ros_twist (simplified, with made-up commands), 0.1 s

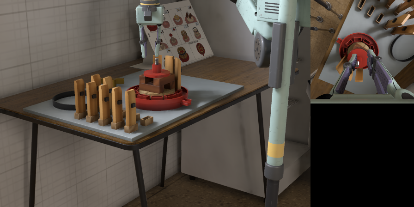R 598 170 201, 0 0 -100, 72 69 0, 28. Camera -679 1269 554, 72 -63 -30, -66 -75 -1

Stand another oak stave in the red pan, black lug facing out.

twist: {linear: {x: 0.030, y: 0.224, z: -0.031}, angular: {x: 0.05, y: -0.04, z: -0.79}}
gripper: {position: 0.028}
